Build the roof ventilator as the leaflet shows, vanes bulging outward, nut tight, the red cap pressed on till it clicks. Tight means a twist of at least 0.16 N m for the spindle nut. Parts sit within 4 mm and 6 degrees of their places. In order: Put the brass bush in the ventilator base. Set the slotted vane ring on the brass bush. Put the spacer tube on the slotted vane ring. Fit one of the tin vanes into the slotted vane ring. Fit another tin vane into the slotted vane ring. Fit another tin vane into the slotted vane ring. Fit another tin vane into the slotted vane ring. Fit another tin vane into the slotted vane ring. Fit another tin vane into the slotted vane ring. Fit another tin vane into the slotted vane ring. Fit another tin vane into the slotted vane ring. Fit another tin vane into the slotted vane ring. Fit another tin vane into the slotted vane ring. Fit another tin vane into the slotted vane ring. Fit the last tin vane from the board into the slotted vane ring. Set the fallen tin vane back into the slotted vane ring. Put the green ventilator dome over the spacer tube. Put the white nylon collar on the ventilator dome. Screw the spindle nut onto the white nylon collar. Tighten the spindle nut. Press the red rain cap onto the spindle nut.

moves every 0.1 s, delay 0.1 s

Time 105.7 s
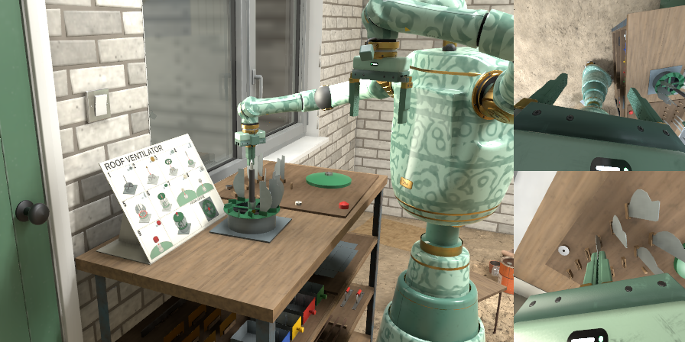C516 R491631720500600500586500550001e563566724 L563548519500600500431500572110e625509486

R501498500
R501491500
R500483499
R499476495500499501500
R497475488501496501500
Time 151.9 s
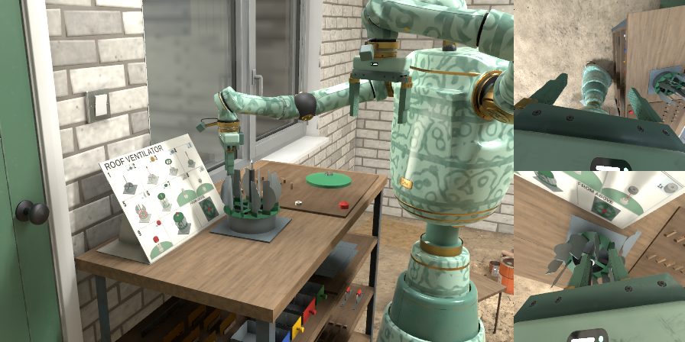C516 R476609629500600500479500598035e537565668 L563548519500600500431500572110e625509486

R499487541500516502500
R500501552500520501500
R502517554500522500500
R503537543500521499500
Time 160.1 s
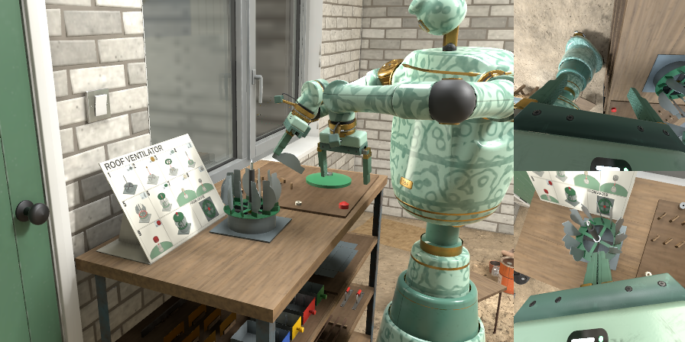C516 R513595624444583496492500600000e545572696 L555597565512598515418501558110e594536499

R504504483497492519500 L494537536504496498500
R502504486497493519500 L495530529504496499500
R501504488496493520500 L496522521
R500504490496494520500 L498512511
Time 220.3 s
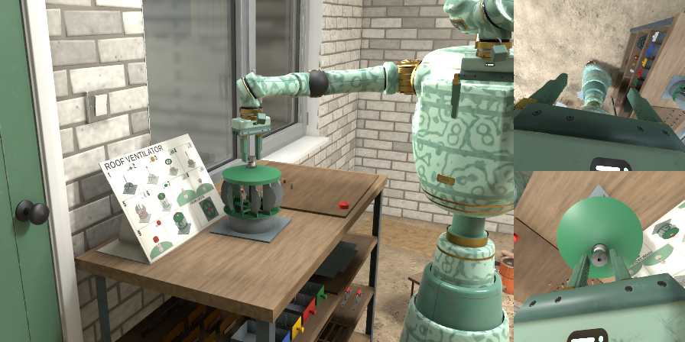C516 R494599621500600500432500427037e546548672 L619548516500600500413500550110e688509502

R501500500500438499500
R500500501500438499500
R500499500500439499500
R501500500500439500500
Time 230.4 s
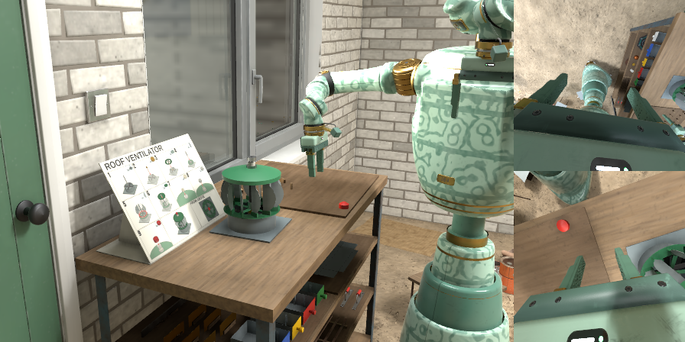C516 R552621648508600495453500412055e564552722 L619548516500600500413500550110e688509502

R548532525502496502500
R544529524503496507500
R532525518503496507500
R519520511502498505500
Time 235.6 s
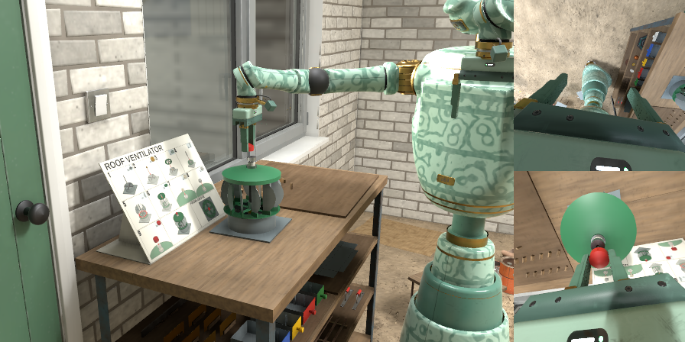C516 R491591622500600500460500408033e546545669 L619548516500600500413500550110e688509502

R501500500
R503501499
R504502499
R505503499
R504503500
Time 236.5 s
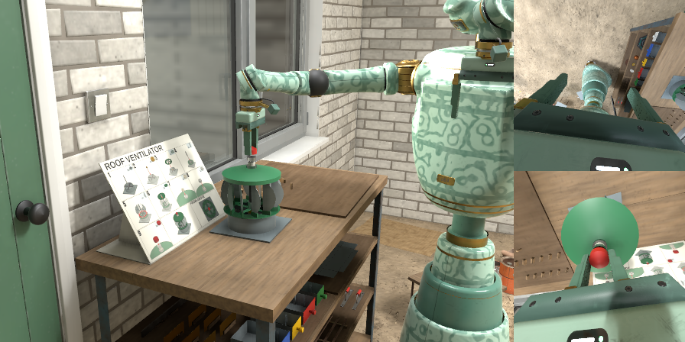C516 R494594621500600500460500408033e546547671 L619548516500600500413500550110e688509502

R501504500
R501503500
R501504500
R500505500
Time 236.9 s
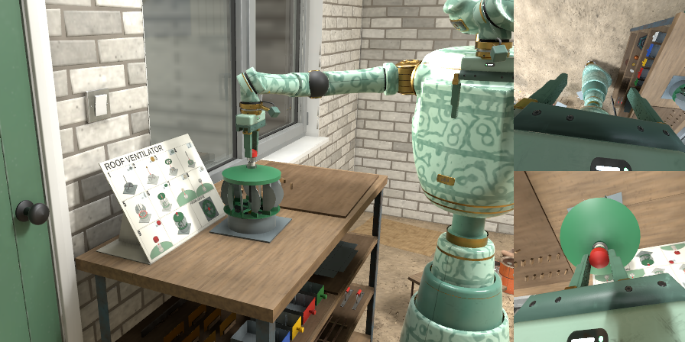C516 R494596621500600500460500408033e546547671 L619548516500600500413500550110e688509502

R500504500
R500504500
R501504500
R501504500
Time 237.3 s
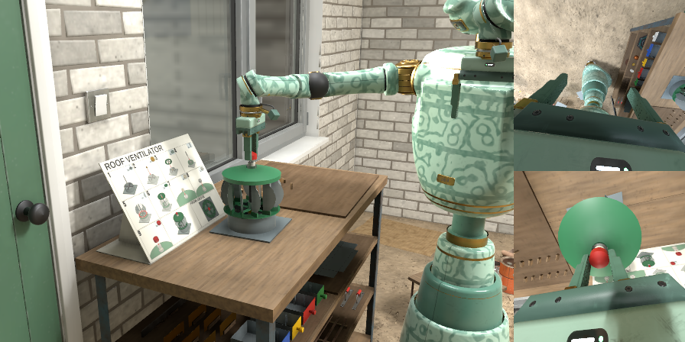C516 R494598621500600500460500408033e546549671 L619548516500600500413500550110e688509502

R500504501
R500503501
R500499500
hold
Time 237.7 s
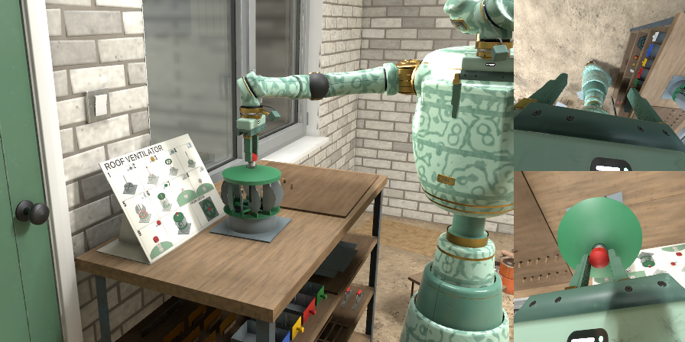C516 R494598621500600500460500408033e546549671 L620548516500600500413500550110e688509502

hold
hold
hold
R501501500
R501502500
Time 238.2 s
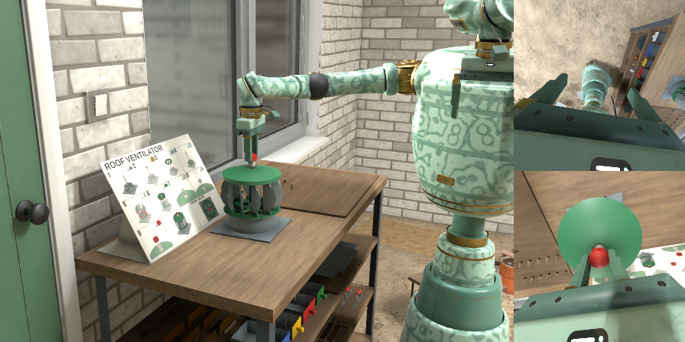C516 R494598621500600500460500408033e546549671 L619548516500600500413500550110e688509502

R501503501
R501505501
hold
hold
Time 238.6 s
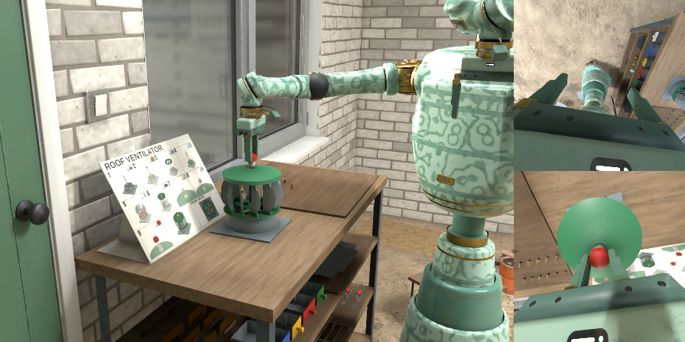C516 R494598621500600500460500408033e546549671 L619548516500600500413500550110e688509502

R501504500
hold
R501503500
R501500500
R501498500
R501497500
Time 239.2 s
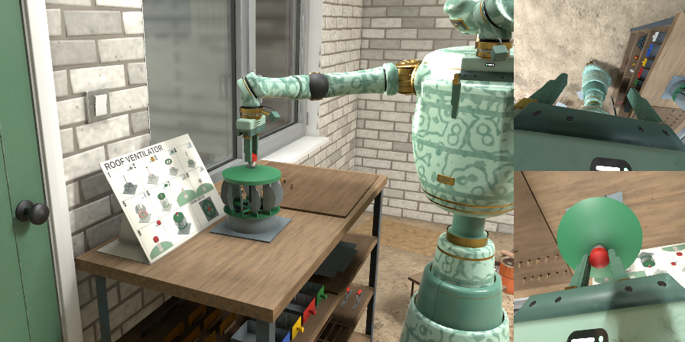C516 R494599621500600500460500408033e546549671 L619548516500600500413500550110e688509502

hold
hold
R501499500
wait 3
R501498500500500500518
R501496500499500500500
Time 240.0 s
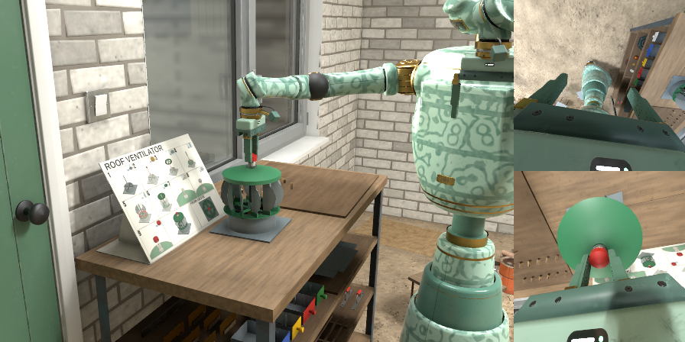C516 R494599621500600500460500408034e546549671 L619548516500600500414500550110e688509502

R501487500
R501479501500500500509
R504475502
R509476504
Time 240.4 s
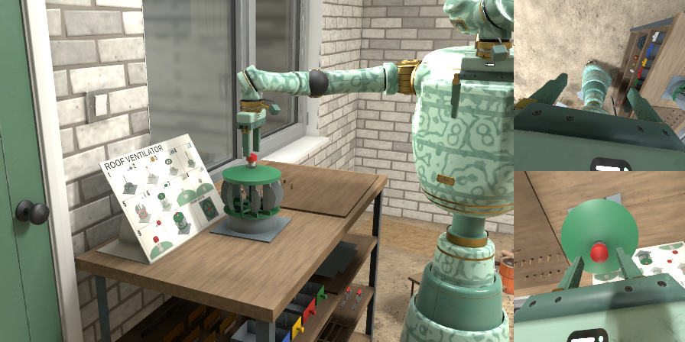C516 R494591621500600500460500408060e546545672 L619548516500600500413500550110e688509502

R522482509
R534488514
R544490518
R548489520
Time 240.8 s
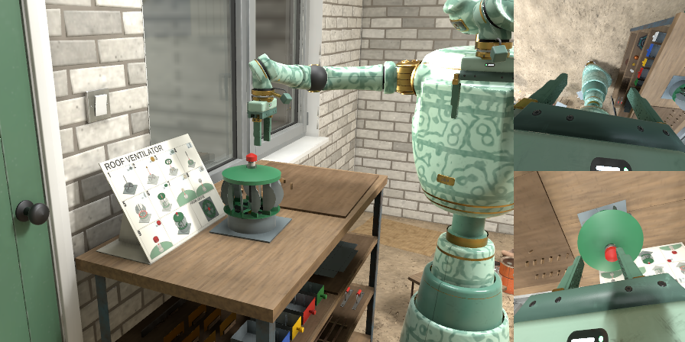C516 R507585626499600500460499408060e547543686 L619548516500600500413500550110e688509502

R541491517500500499500
R528493511
R514497505
hold
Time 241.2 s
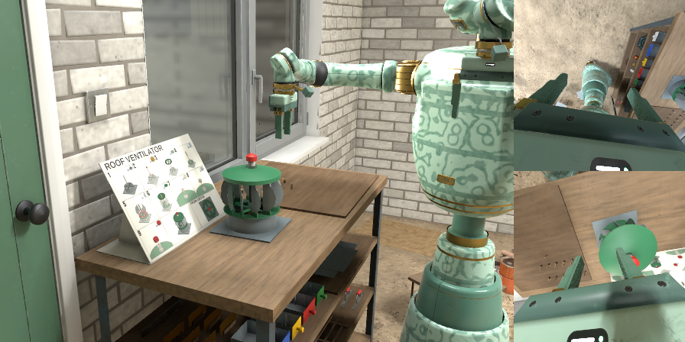C516 R519582631499600500460499408060e549541696 L619548516500600500413500550110e688509502

hold
hold
hold
hold
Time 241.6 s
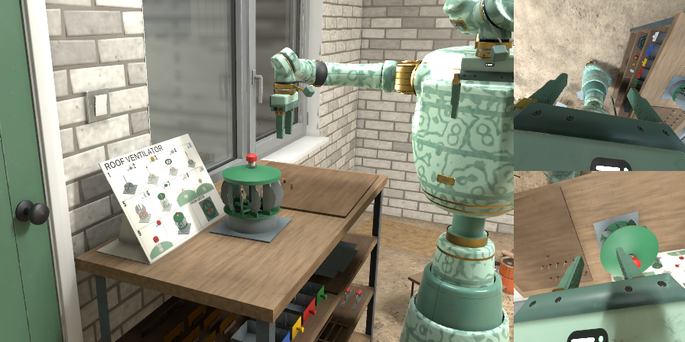C516 R519582631500600500460500408060e549541696 L619548516500600500413500550110e688509502

hold
hold
hold
hold
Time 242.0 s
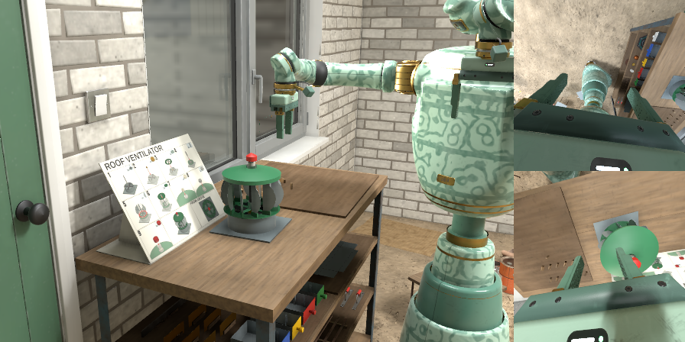C516 R519582631500600500460500408060e549541696 L619548516500600500413500550110e688509502

hold
hold
hold
hold
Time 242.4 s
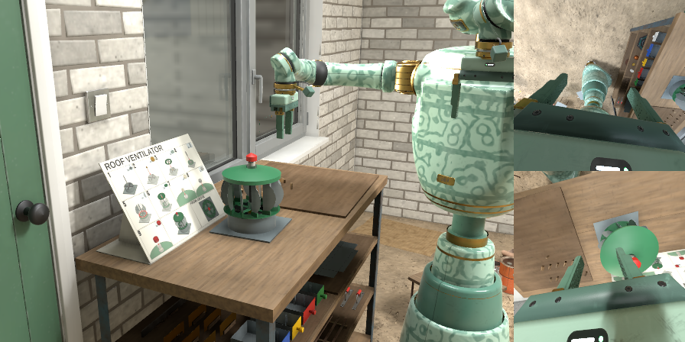C516 R519582631500600500460500408060e549541696 L619548516500600500413500550110e688509502

done
